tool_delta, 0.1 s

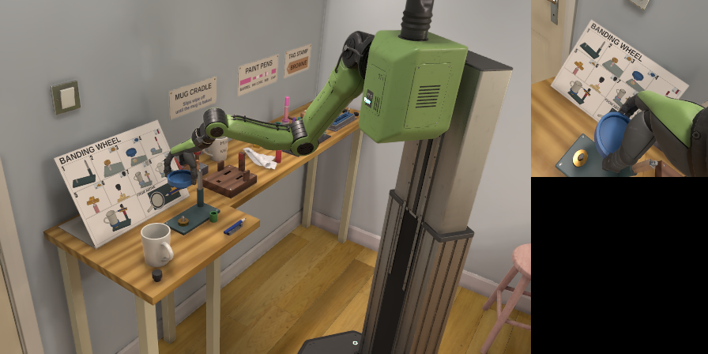R -223 734 1350, -4 100 -8, -88 0 47, 78, tips 16 1 124, 23 94 125, 6 95 125, -10 43 56. Base. Camera 892, 2 47 88, 100 -5 0

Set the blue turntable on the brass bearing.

R524478533500504487485t501525499i498486501m500489500r500500500 B500500500
